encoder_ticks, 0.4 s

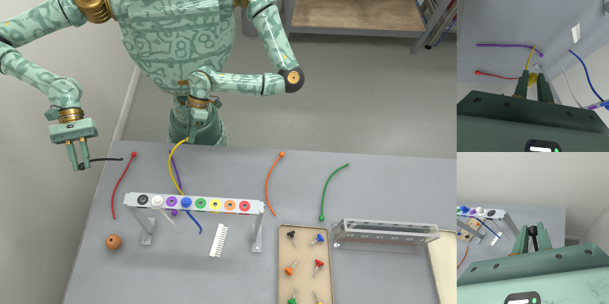R joints 67 76 -78 130 33 -57 -94, 510 -301 367, 88 11 -47, 15 -99 4, 18. L joints 56 25 -93 126 45 -97 52, 354 -7 205, 53 -32 -79, 85 27 45, 18. Torso joints 443. Base. Camera 960 49 1109, -51 7 -86, 14 99 0
2805,2911,1163,3523,2427,1396,973,18,2684,2335,988,3483,2563,948,2641,18,443,0,0,2048

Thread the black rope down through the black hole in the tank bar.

2875,2806,1233,3522,2415,1265,1047,0,2805,2363,926,3495,2480,1127,2317,0,443,0,0,2048
